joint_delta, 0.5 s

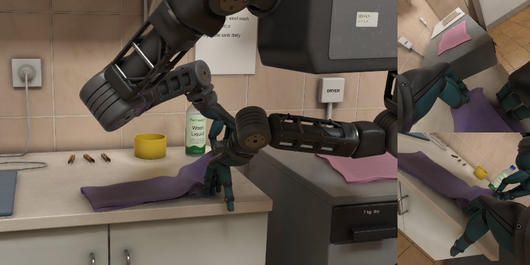R joints 5 9 -71 106 -29 -88 75, 299 69 14, 2 1 -100, 100 -9 2, 96, tips 15 -8 124, 22 103 125, 4 101 125, -12 103 121. L joints 39 25 -63 98 64 -70 -38, 416 -13 83, 0 11 -99, 9 99 11, 1, tips 15 -30 124, 21 -46 124, 4 -48 126, -13 -47 121. Torso joints 476. Base. Camera -762 771 463, 83 -50 -22, -51 -86 3

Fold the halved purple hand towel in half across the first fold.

R479574522564515514492498t500501500i499495501m500501500r500499500 L500500500501499500501499t506460480i497522488m502512493r500500500 B500500500
